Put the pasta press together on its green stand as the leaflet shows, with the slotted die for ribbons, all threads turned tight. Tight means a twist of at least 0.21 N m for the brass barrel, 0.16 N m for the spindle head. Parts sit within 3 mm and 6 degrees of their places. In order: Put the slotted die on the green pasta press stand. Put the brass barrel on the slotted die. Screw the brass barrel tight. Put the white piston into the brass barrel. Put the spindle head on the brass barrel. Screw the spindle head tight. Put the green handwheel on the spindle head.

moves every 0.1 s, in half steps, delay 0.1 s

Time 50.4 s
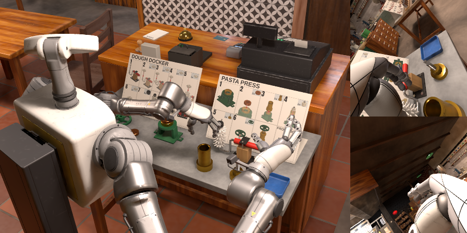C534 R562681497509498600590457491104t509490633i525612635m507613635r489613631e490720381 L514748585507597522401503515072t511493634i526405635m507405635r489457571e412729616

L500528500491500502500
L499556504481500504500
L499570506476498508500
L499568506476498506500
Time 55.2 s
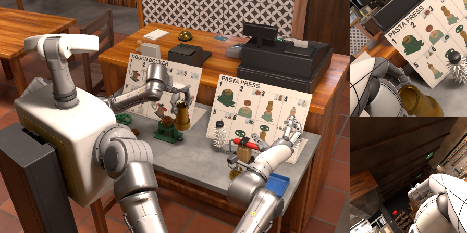C534 R562682497509498600590457491104t509490633i525612635m507613635r489613631e490719381 L491738618500600499436500423045t513481634i526419635m506419635r489454560e402734616

L458490557500460500500t503458486e491496506
L459492555502460502500t503458486e490492510
L461494555502462502500t503458486e477466534
L461498555502462502500t503458486e463442556
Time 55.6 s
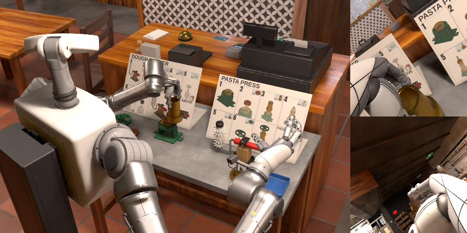C534 R562682497509498600590457491104t509490633i525612635m507613635r489613631e490719381 L483737630501600499461500408045t513481634i526419635m506419635r489454560e398734617

L458502557500462500500t503458486e458436557
L461504552500464500500t503458486e465444544
L475500532500478500500t503458486m500520493e481466525
L490494510t503458486e496484509
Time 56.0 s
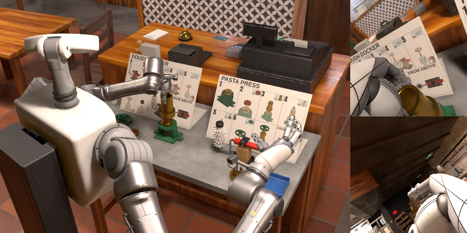C534 R562682497509498600590457491104t509490633i525612635m507613635r489613631e490719381 L475739642500600500487500401045t513481634i526419635m506419635r489454560e390722627

Lt503458486e502496502
Lt503458486
Lt502458486
Lt502458486
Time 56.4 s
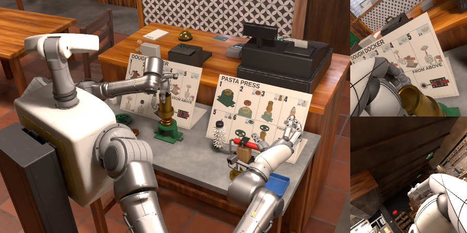C534 R562682497509498600590457491104t509490633i525612635m507613635r489613631e490719381 L474739643500600500490500400046t513481634i526419635m506419635r489454560e389721628

L496502499t502458486
L496518499499500496500t502458486
L496526499t502458486
L496520499498500498500t502458486
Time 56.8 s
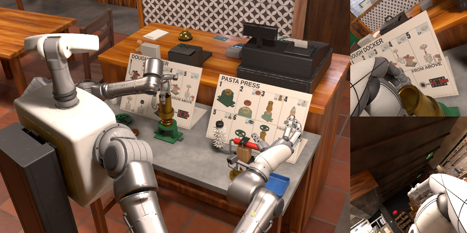C534 R562682497509498600590457491104t509490633i525612635m507613635r489613631e490719381 L474742643501600499490499400046t513481634i526419635m506419635r489454560e388722628

L496512497t502458486
L496508497t502458486
L496508499t502458486
L496512499t502458486
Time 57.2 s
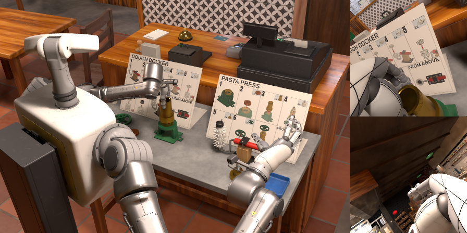C534 R562682497509498600590457491104t509490633i525612635m507613635r489613631e490719381 L474747643502600498490499400046t513481634i526419635m506419635r489454560e387724626

L496512499t502458486e496502499
Lt502458486e498498502
Lt502458486
Lt502458486
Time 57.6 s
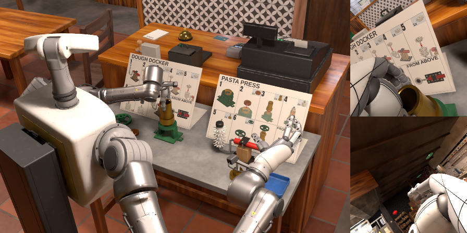C534 R562682497509498600590457491104t509490633i525612635m507613635r489613631e490719381 L474749643502600499490499400045t513481634i526419635m506419635r489454560e386725626

Lt502458486
L498500500498524500500t500465490i498518496m500517495
L498500500498568500500t499470492i498516496m501514496
L498500500498600500500t499474494i499514497m501512497e404456530
L496500499498612498500t498476495i499512498m500511497
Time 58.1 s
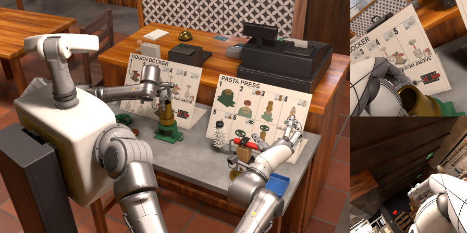C534 R562682497509498600590457491104t509490633i525612635m507613635r489613631e490719381 L474749643501600498469499405046t513481634i526419635m507419635r489454560e380723628

L496500499498614498500t498478496i499511498m500510498
L498500500498614498500t498480496i498510498
L498500498498614500500t498481496m500509498
L496500499496612499500t498481496i499509498
